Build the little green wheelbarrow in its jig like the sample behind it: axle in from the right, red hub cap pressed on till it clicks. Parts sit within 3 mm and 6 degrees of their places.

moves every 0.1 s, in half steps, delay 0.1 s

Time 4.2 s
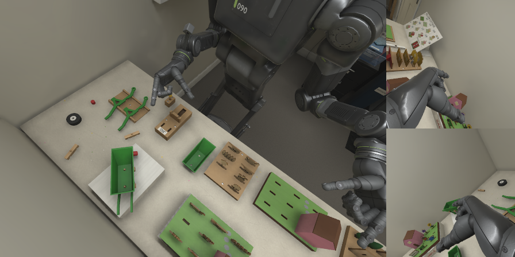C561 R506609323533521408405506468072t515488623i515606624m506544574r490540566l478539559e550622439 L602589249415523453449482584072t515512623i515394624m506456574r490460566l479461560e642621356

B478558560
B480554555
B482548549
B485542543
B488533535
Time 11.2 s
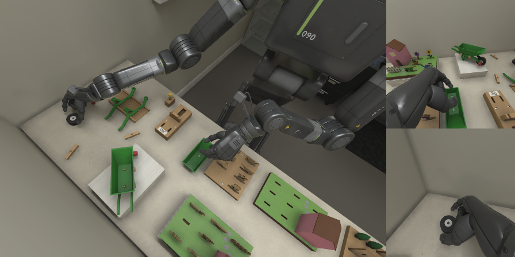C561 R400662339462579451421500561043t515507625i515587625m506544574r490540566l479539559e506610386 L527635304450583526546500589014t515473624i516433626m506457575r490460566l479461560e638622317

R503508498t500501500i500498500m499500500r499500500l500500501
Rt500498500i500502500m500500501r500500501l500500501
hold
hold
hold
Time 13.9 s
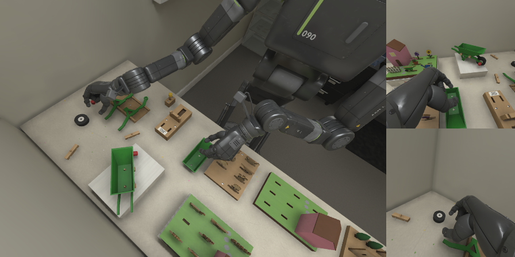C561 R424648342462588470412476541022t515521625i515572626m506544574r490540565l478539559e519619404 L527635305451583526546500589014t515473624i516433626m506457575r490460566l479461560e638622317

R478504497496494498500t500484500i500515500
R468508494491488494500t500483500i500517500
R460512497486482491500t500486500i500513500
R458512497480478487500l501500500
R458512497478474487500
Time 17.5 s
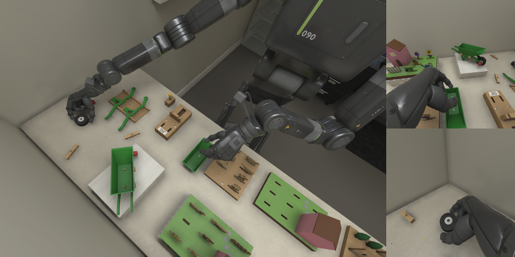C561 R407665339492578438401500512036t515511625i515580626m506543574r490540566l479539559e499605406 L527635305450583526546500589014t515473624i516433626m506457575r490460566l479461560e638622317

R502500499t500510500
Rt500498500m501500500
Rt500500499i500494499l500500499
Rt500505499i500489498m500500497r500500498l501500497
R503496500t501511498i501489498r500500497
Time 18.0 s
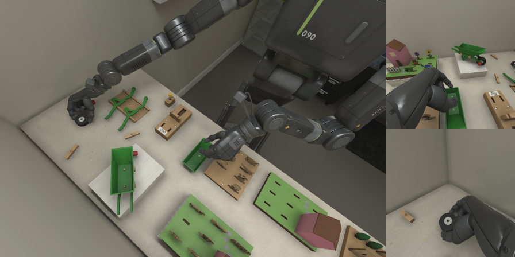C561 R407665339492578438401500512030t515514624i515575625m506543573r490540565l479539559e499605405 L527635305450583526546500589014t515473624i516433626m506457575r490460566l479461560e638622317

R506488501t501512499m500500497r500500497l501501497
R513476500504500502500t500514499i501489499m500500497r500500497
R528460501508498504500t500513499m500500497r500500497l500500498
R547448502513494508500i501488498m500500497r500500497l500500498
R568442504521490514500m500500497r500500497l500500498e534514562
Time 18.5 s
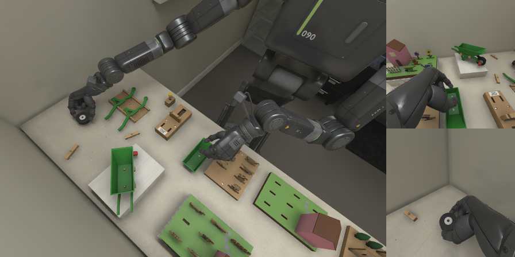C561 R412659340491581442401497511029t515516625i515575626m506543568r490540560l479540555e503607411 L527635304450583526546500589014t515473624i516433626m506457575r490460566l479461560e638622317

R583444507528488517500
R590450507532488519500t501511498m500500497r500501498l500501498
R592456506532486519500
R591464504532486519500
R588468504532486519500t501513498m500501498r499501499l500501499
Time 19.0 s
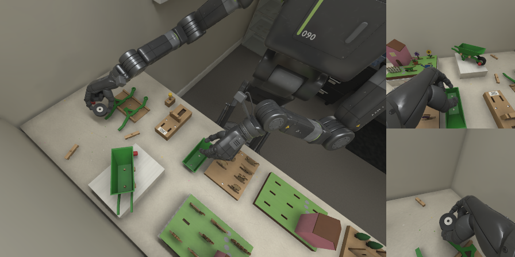C561 R433647343482591463402479497029t515515624i515575625m506544564r490541557l478541552e513610425 L527635305450583526546500589014t515473624i516433626m506457575r490460566l479461560e638622317

R587472502533486517500
R587476502534484519500e517496530
R584478504534484519500t500512499r500501499e514494525
R584482504534486519500e513496520
R584482504532486519500
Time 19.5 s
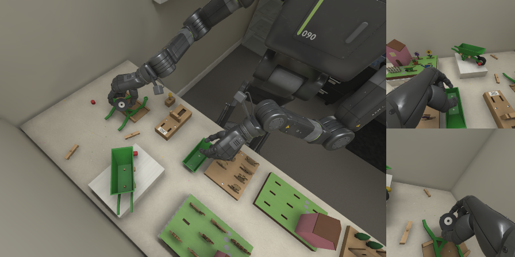C561 R455641346467594490409465476030t514515624i515575625m506545563r490542556l478542551e518610431 L527635305450583526546500589014t515473624i516433626m506457575r490460566l479461560e638622317

R585484503532486519500
R584486504533486517500
R585490503534486519500
R584492504534486519500e513506500
R586496505534486519500e514508499
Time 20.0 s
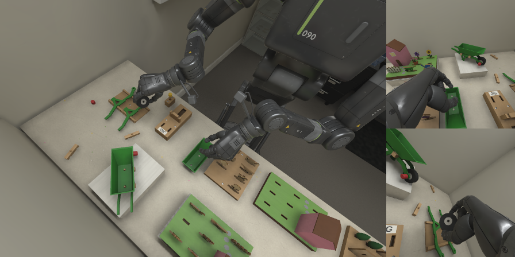C561 R474638348453588508419461457030t514515624i515575625m506545563r490542556l478542551e522611433 L527635305450583526546500589014t515473624i516433626m506457575r490460566l479461560e638622317

R589498505533488520500e519512496
R590504507532488519500
R593510507533486517500
R593518507534486519500
R590532507532488519500
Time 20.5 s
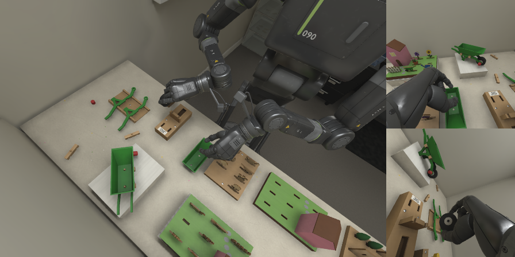C561 R496639351437573525432463437030t514515624i515575625m506545563r490542556l478542551e530615432 L527635305450583526546500589014t515473624i516433626m506457575r490460566l479461560e638622317

R582544506529488518500
R564550505525490513500e528514491
R545548503520492510500
R523536500512496506500
R510524500505498504500
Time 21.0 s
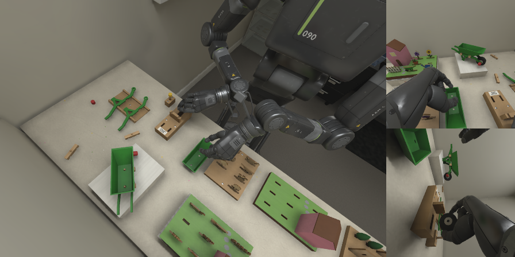C561 R510650353427560533441469426030t514515624i515575625m506545563r490542556l478542551e537618430 L527635305450583526546500589014t515473624i516433626m506457575r490460566l479461560e637622317

R503512498
hold
R500498497502500499500
hold
hold
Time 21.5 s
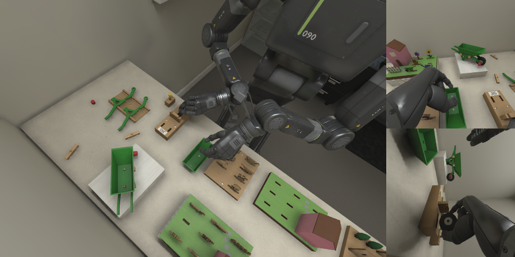C561 R510651353427559534441469425030t514515624i515575625m506545563r490542556l478542551e538619430 L527635305450583526546500589014t515473624i516433626m506457575r490460566l479461560e637622317

Rt501513498r500501500
hold
hold
R500500497t501512498
hold
hold
R500498497
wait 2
R500498497501500502500
R499498496502500503500
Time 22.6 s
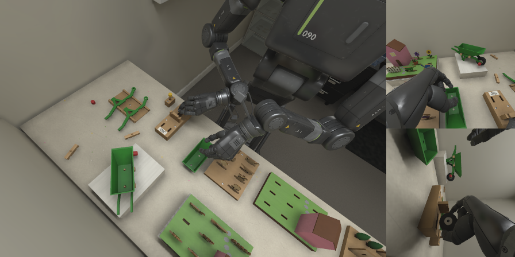C561 R510652353427559534441469425030t515515624i515575625m506545563r490543556l478542551e538619429 L527635305450583526546500589014t515473624i516433626m506457575r490460566l479461560e637622317

R502502496
R500506497
R502510499
R502510499
R502508499
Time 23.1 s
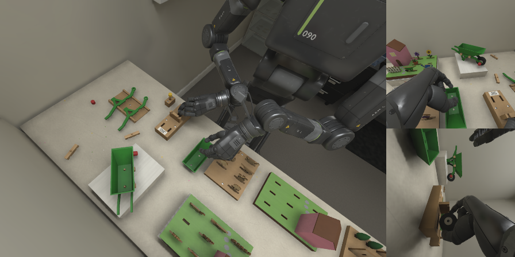C561 R510653352426558534442469425030t515515624i515575625m506545563r490543556l478542551e538619429 L527635305450583526546500589014t515473624i516433626m506457575r490460566l479461560e637622317

R502506499
hold
hold
hold
Rt501506499i501494499
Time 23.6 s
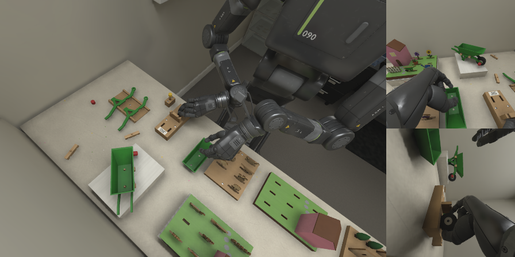C561 R510654352426558534442469425030t515515624i515575625m506545563r490543556l478542551e538619429 L527635305450583526546500589014t515473624i516433626m506457575r490460566l479461560e637622317

Rt501500500i500499500
R500496497t500499500i500501500
Rt500499500i500502500
Rt499498500i500502500
Rt500497500i500503500
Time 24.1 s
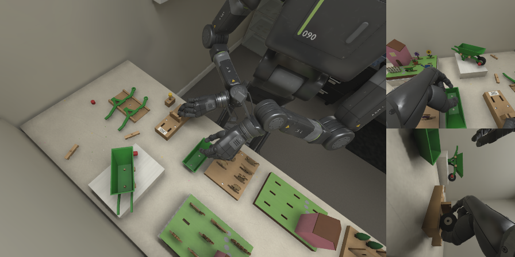C561 R510654352426558534442469425033t515513624i515577625m506545563r490543556l478542551e538619429 L527635305450583526546500589014t515473624i516433626m506457575r490460566l479461560e637622317

Rt500496500i500506500m500499504r500499502l500499501
Rt500499500i500505500m500498507r500498506l501497503
Rm500498507r500499505l501498505
R502496499m500500506l500499503
R500488500m500501504r500500502l500500502
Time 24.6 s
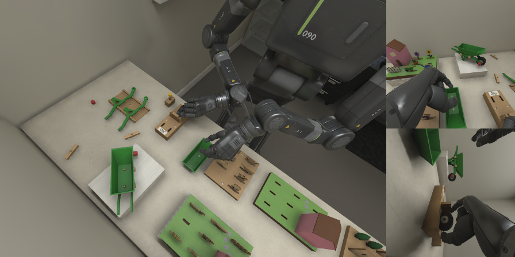C561 R510654352426558534442469425037t515510624i515583625m506542571r490541562l478539556e538619429 L527635305450583526546500589014t515473624i516433626m506457575r490460566l479461560e637622317

R499476498498498501500m500501503r500500502l500500502
R495462496494496499500r500500502
R489452496488494497500r500500502l501500502
R479450496480492493500
R471456495473490491500r500499501l500500502e454468532
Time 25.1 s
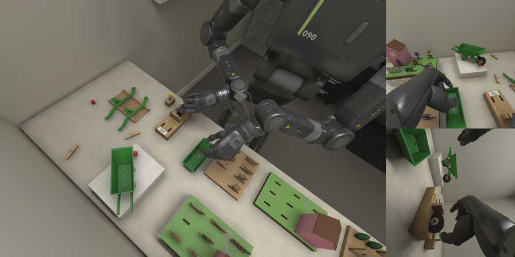C561 R507645352426562526444464425038t515511624i515583625m506543574r490541565l479539558e534616433 L527635305450583526546500589014t515473624i516433626m506457575r490460566l479461560e637622317

R465464494469488486500r500499501l500500501e448460534
R463472491466488485500r500499501e445456537
R461480492467490483500
R460484490467492483500
R457486490467492480500
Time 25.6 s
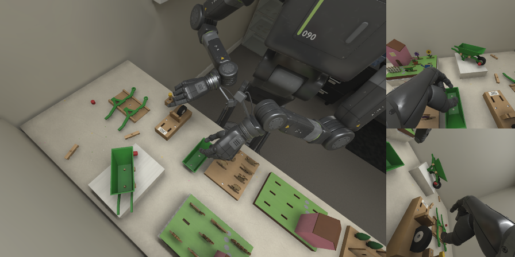C561 R498639349435576500444452432038t515511624i515583625m506543574r490540566l479539559e521606441 L527635305450583526546500589014t515473624i516433626m506457575r490460566l479461560e637622317

R457488490469494479500
R454490489469496476500
R454492489469498476500e457446520
R453494488471500475500
R452496486473504471500
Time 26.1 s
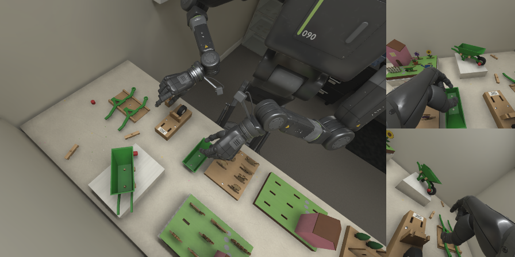C561 R487637346452584476436448444038t515511624i515583625m506543574r490540566l479539559e511593447 L527635305450583526546500589014t515473624i516433626m506457575r490460566l479461560e638621317

R452498486475506471500
R453500488475510471500
R453502488478512471500
R452502486480516470500e484492492
R454502485483520470500e485500486
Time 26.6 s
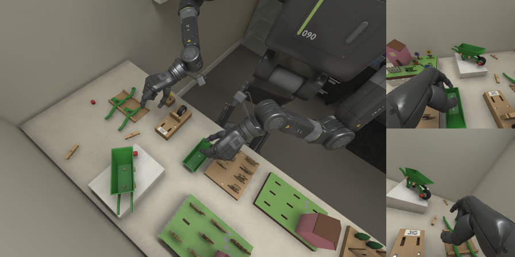C561 R476638342472588462419457460038t515511624i515583625m506543574r490540566l479539559e506588447 L527635305450583526546500589014t515473624i516433626m506457575r490460566l479461560e638622317

R454506485484522472500e490508483
R456508485485526474500e494518479
R459510486487528477500
R459510486490530477500
R460510487492530479500
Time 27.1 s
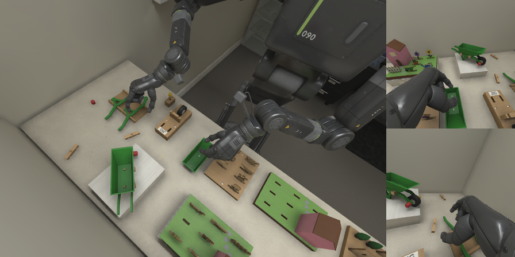C561 R464641338484588456404476488038t515511624i515583625m506543574r490540566l479539559e505593441 L527635305450583526546500589014t515473624i516433626m506457575r490460566l479461560e638622317

R462512486490532480500
R465514487491534482500
R468516487494536485500
R468516487493538488500e510540450
R470518487493538488500
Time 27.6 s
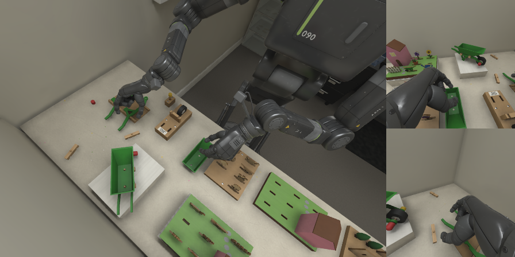C561 R455645335483587454402489516038t515511624i515583625m506543574r490540566l479539559e507603430 L527635305450583526546500589014t515473624i516433626m506457575r490460566l479461560e638622317

R472520489494536489500
R474526489496538491500
R476528488495538494500
R480528490496534495500
R487526492498528497500
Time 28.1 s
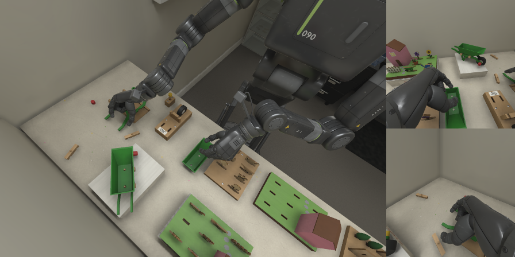C561 R448651333476587457411498546038t515511624i515583625m506543574r490540566l479539559e511612416 L527635305450583526546500589014t515473624i516433626m506457575r490460566l479461560e638622317

R492522496498520497500
R499514498499512498500
R500504500498506501500
hold
hold
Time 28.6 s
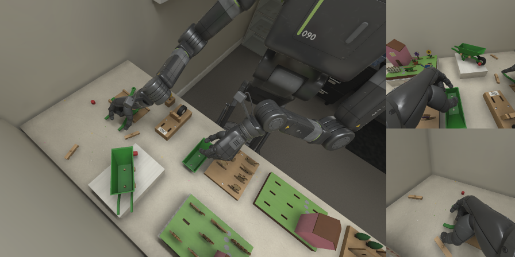C561 R447655332472586458417500555038t515511624i515583625m506543574r490540566l479539559e513615411 L527635305450583526546500589014t515473624i516433626m506457575r490460566l479461560e638622317

hold
hold
hold
R503498500
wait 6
R503508500t500506500i500495500e496496501
R503518500t500512500i500489500
R501528502t500512500i500488500
R503530500502500499500t500510500i500489500
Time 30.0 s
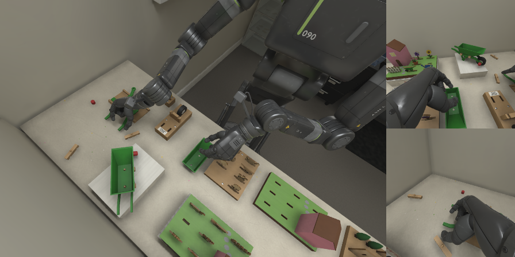C561 R447657333472586458417500555026t515519624i515575626m506543574r490540566l479539559e514614411 L527635305450583526546500589014t515473624i516433626m506457575r490460566l479461560e638621317

R502524499t500503500i500494500
R502518499t500502500i500496500
R502510499t500503500
Rt500502500i500496499
Rt501507499i501492498m500500498r500500498l500501498
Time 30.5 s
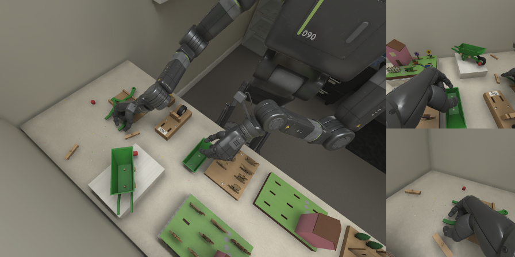C561 R447663333473587458417500555014t515526624i515567626m506543574r490540566l479539559e515615410 L527635305450583526546500589014t515473624i516433626m506457575r490460566l479461560e638621317

Rt500501500i500499500m500500501r500500501l501500500
Ri500503501r500500501l500500501
R503500500t500502501i500499501
R503502500t500504500i500496500
R503504500t500505500i500494500
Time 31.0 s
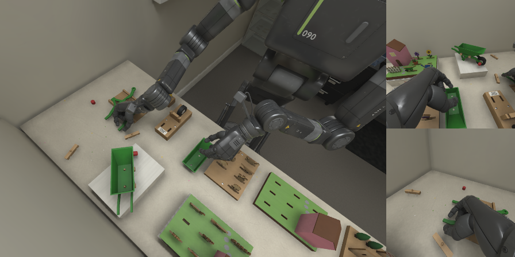C561 R447663333472587458417500555009t515529625i516563626m506543574r490540566l478539560e515615410 L527635305450583526546500589014t515473624i516433626m506457575r490460566l479461560e638621317

Rt499505500i500495500
Rt499504500i500495500
Rt500504500i501494500
hold
Rt501504498i501495498m500500499r500500499l501500499
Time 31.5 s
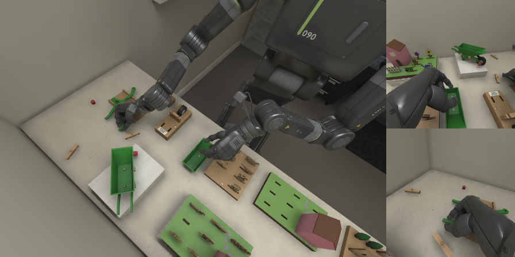C561 R448664333472587458417500555000t515535625i516557626m506543575r490540566l478539560e515616410 L527635305450583526546500589014t515473624i516433626m506457575r490460566l479461560e638621317

R502490499t501509497i501492496m500500497r500500497l501500498
R506478498499500498500t501513495i501490495l501500497
R513462498494500492500t501512496m500500497r500500497
R520450497489500486500m500500497r500500497l501500497
R528444497484502479500i502489496m500500497r500500497e492492519
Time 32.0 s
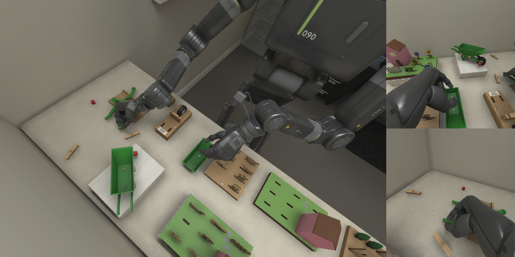C561 R449659332475587456417504555000t515536624i516556625m506544571r490540563l479539557e514615412 L527635305450583526546500589014t515473624i516433626m506457575r490460566l479461560e638621317

R534442495481502472500m500500497r500500497l500500498
R535446493479502468500m500500497r500500497l500500498
R534450495479502468500
R534454492476502468500m500500497r500501498l500501498
R536456491476500468500
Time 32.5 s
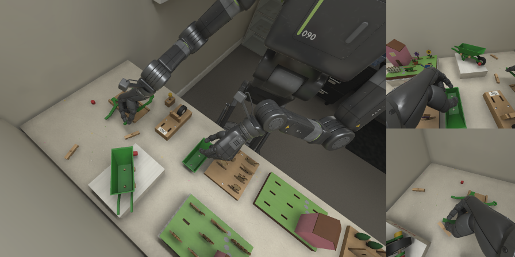C561 R458646331495581442423534554000t515536624i516556625m506544567r491540559l479539553e514614415 L527635305450583526546500589014t515473624i516433626m506457575r490460566l479461560e638622317

R536460491476500468500m500500497r499501498e502500503
R536464491477500467500
R536466491477502467500m500501498r500501499l500501499
R537468489477502467500
R538470487477500467500
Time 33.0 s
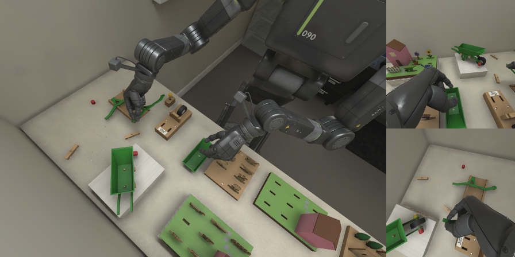C561 R467636328515566427437564545000t515536624i516556625m506545563r490541557l478541551e516616414 L527635305450583526546500589014t515473624i516433626m506457575r490460566l479461560e638622317

R539472485476500468500t502510497r499502499
R539474485477502470500
R541478484479502468500
R543482480477500467500
R544490479477500467500
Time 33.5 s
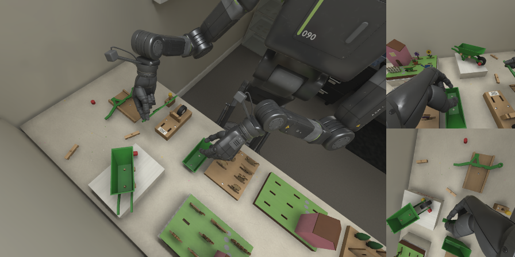C561 R477629324530544415459586530000t515536624i516556625m506545563r490543556l478541551e522619411 L527635305450583526546500589014t515473624i516433626m506457575r490460566l479461560e638622317

R540502477476502468500
R535518476477502470500
R524538479477502470500
R511552484479502468500
R497560490481500472500
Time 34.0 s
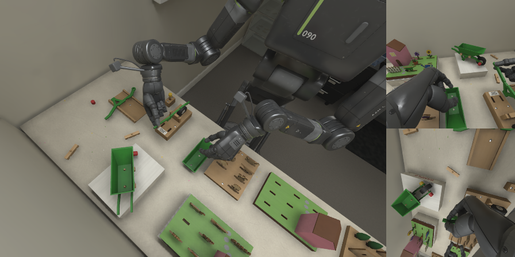C561 R486633319537516409485598512000t515536624i516556625m506545563r490543556l478541551e531623407 L527635305450583526546500589014t515473624i516433626m506457575r490460566l479461560e638622317

R491554494484500479500
R490540497489502486500
R494524499494502492500
R497510500
hold
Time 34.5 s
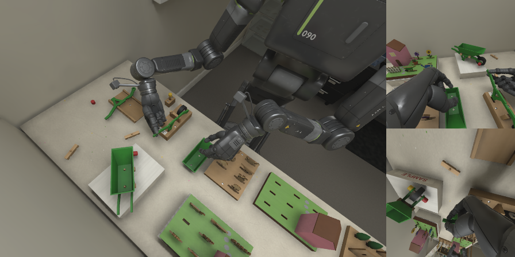C561 R484643318538501408500600501000t515536624i516556625m506545563r490543556l478541551e532624404 L527635305450583526546500589014t515473624i516433626m506457575r490460566l479461560e638622317

hold
R500502500503498498500
R498506501506496495500
R497506500t503511497
R500506497
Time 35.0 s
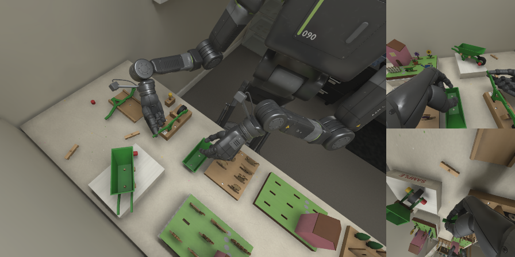C561 R483644318540503408502600504000t515536624i516556625m506545563r490543556l478541551e530623404 L527635305450583526546500589014t515473624i516433626m506457575r490460566l479461560e638622317

R503508498
R504510499
R503514500
R502514499
R502512499
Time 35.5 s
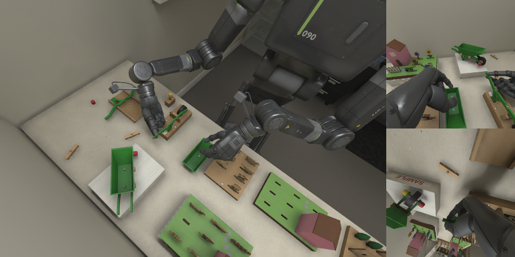C561 R484647318540503408502600504000t516536624i516556625m506545563r490543556l478541551e531624404 L527635305450583526546500589014t515473624i516433626m506457575r490460566l479461560e638622317

R503508500
hold
Ri501491497
hold
hold
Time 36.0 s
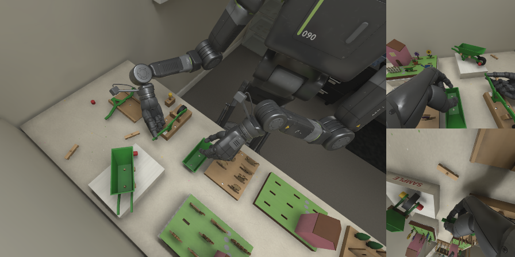C561 R483649318540503408502600504000t517535624i516555625m506545563r490543556l478541551e531624403 L527635304450583526546500589014t515473624i516433626m506457575r490460566l479461560e638622317

R504494502
R503488500
R501480502t500512496
R501476502
R503474500
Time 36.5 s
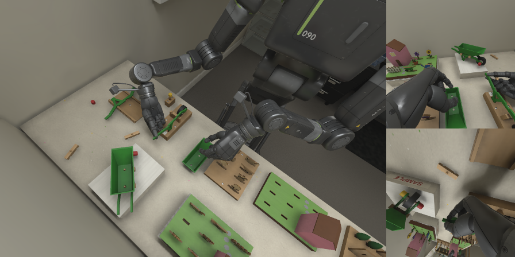C561 R484646318540503408502600504000t516536624i516556625m506545563r490543556l478541551e531624404 L527635305450583526546500589014t515473624i516433626m506457575r490460566l479461560e638622317

R502480499
hold
hold
R502496499
hold
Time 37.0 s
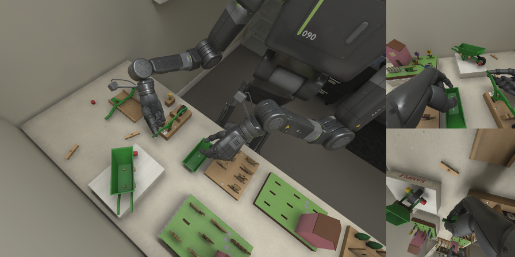C561 R484643318540503408502600504000t516536624i516556625m506545563r490543556l478541551e530623404 L527635305450583526546500589014t515473624i516433626m506457575r490460566l479461560e638622317

hold
R502502499498500504500
R502504499496500508500
R502506499498500507500i502489496
R502506499
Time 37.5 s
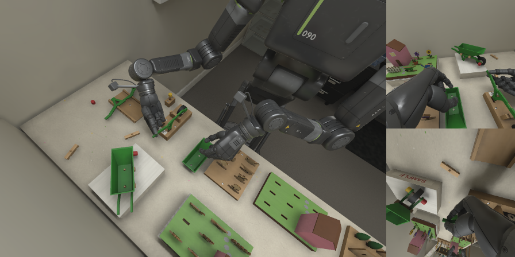C561 R484644318540502408499600502000t516536624i516556625m506545563r490543556l478541551e531624404 L527635305450583526546500589014t515473624i516433626m506457575r490460566l479461560e638622317

R503508500
R503512500
R502514499
R502514499
R502512499
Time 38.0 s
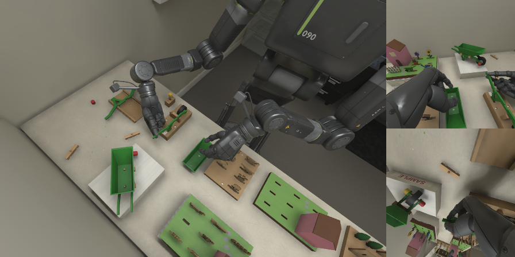C561 R484647318540503408499600502000t516536624i516556625m506545563r490543556l478541551e532624404 L527635305450583526546500589014t515473624i516433626m506457575r490460566l479461560e638622317

R503510500
hold
hold
hold
R500498500t500505498i501494498
R500498503t501500500i500499500
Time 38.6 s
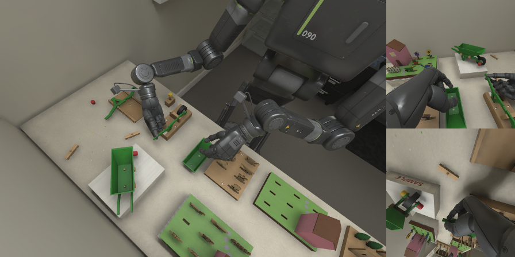C561 R484649318540503408499600502000t515535624i516556625m506545563r490543556l478541551e532624404 L527635305450583526546500589014t515473624i516433626m506457575r490460566l479461560e638622317

Rt500499500i500501500
Rt500499500i500502500
Rt500498500i500502500
Rt500498500i499503500
Rt500494500i499507500m500499504r500499504l500500502
Rt500496500l500499503
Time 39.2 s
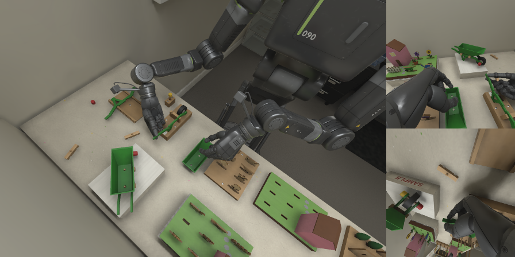C561 R484649318540503408498600502005t515532624i516560626m506545563r490543556l478541551e532624405 L527635305450583526546500589014t515473624i516433626m506457575r490460566l479461560e638622317

Rt500497500m500499508r500498507l501498506
Ri500501500r500500504
R498498504t500494500i500505500m500501504r500501503l500500503
R494496512t500489500i500511500m500500502r500500502l500500502
R484494525504500505500t500489500m500500502
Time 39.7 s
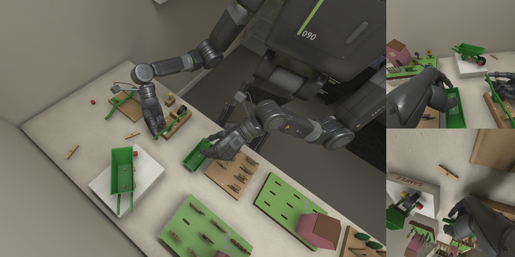C561 R483649319540503408498600502015t515526624i516568626m507544572r490542563l478540558e532624405 L527635305450583526546500589014t515473624i516433626m506457575r490460566l479461560e638622317

R473488533506500511500
R461484535512500519500m500500502r500499501l501500501
R456484531518498524500
R454486525522498529500r500499501
R456486521521500532500
